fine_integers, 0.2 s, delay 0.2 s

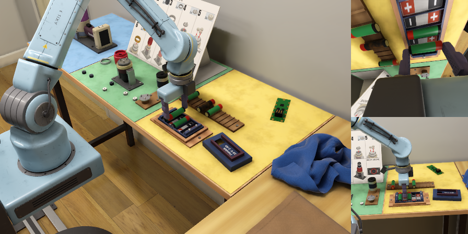R 441 -185 898, 1 0 -100, -100 -2 -1, 61. Camera -147 -903 1549, 49 63 -60, 76 -65 -6
44110,-18532,89797,-22326,21988,-137,6065

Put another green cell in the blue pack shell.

44047,-18254,89369,-22235,22092,-155,5100
